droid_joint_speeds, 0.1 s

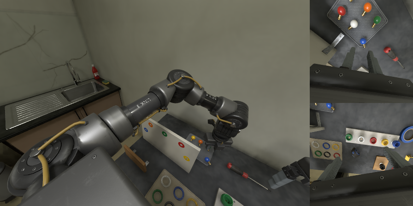R joints 135 25 -126 123 -57 26 -18, 441 -200 329, 0 0 -100, 36 -93 0, 110. L joints 98 -2 -112 80 -69 5 25, 559 15 155, 11 2 -99, 53 -85 5, 32. Torso joints 786. Base. Head 40 36. Camera 118 56 697, 62 52 -59, 64 -77 0

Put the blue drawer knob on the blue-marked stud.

[0.08, 0.01, 0.02, -0.04, -0.03, 0.11, -0.04, 0.00, -0.14, -0.36, -0.30, -0.57, 0.21, 0.36, 1.12, 0.71, -0.039, 0.000, 0.000, 0.00, 0.00, 0.00]
